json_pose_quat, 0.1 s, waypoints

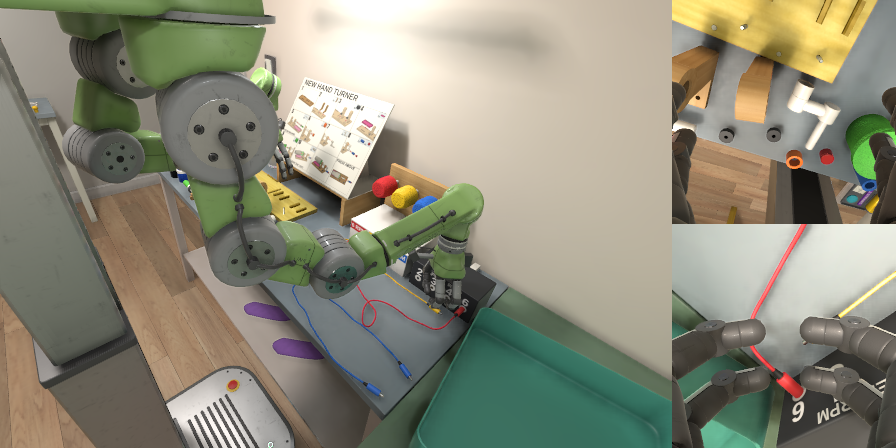R 507 -340 71, -8 -9 -99, 68 72 -12, 20, tips 18 -18 131, 18 18 131, -18 18 131, -18 -18 131. L 448 303 187, 0 0 -100, 34 -94 0, 126, tips 18 74 147, 18 -74 147, -18 -74 147, -18 74 147. Base. Camera -60 -540 635, 59 58 -56, 74 -67 7
{"right": {"position": [0.507, -0.340, 0.071], "rotation": [0.018, -0.367, -0.928, 0.058], "gripper": 0.020, "thumb": [0.018, -0.018, 0.131], "index": [0.018, 0.018, 0.131], "middle": [-0.018, 0.018, 0.131], "ring": [-0.018, -0.018, 0.131]}, "left": {"position": [0.448, 0.303, 0.187], "rotation": [0.000, 0.985, 0.173, -0.001], "gripper": 0.126, "thumb": [0.018, 0.074, 0.147], "index": [0.018, -0.074, 0.147], "middle": [-0.018, -0.074, 0.147], "ring": [-0.018, 0.074, 0.147]}, "base": [0.000, 0.000, 0.000]}

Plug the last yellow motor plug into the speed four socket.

{"right": {"position": [0.507, -0.327, 0.072], "rotation": [-0.014, -0.479, -0.877, -0.018], "gripper": 0.031, "thumb": [0.018, -0.024, 0.131], "index": [0.018, 0.024, 0.131], "middle": [-0.018, 0.024, 0.131], "ring": [-0.018, -0.024, 0.131]}, "left": {"rotation": [-0.002, 0.985, 0.171, -0.001]}, "base": [0.000, 0.000, 0.001]}
